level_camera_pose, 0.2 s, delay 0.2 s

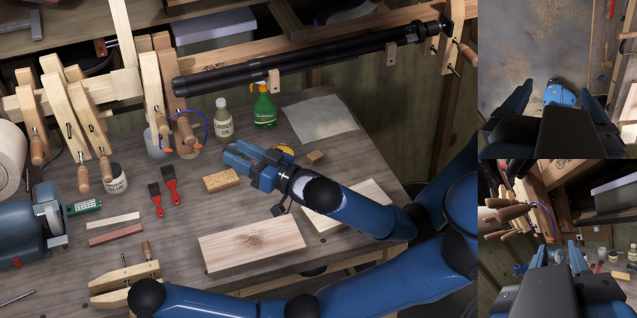R -87 972 1055, -82 -8 57, 56 13 82, 43. L -262 1263 729, 0 100 0, 2 0 100, 94. Camera 1536, -6 68 73, 100 8 0
R478743514418492557556513582043 L434816432500600500502500600094

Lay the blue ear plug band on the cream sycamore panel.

R479739513419486556555514583043
